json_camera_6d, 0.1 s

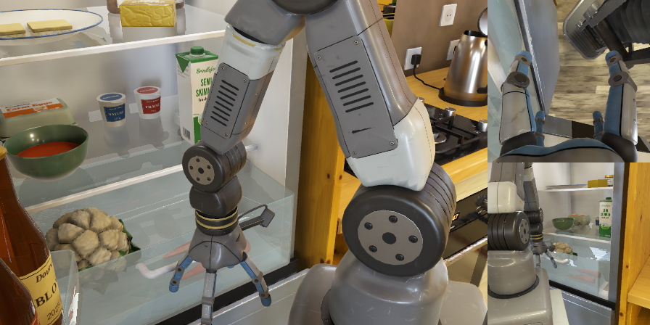R -38 199 710, 0 89 46, -20 45 -87, 126, tips 0 -73 123, 72 0 123, 0 72 123, -72 0 123. Camera 1477, 1 -89 -46
{"arm": {"position": [-0.038, 0.199, 0.710], "rotation": [0.979, 0.094, -0.182, -0.204, 0.451, -0.869], "gripper": 0.126, "thumb": [0.000, -0.073, 0.123], "index": [0.072, 0.000, 0.123], "middle": [0.000, 0.072, 0.123], "ring": [-0.072, 0.000, 0.123]}}

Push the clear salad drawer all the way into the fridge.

{"arm": {"position": [-0.049, 0.193, 0.727], "rotation": [0.977, 0.119, -0.178, -0.213, 0.475, -0.854], "gripper": 0.126, "thumb": [0.000, -0.073, 0.123], "index": [0.072, 0.000, 0.123], "middle": [0.000, 0.072, 0.123], "ring": [-0.072, 0.000, 0.123]}}
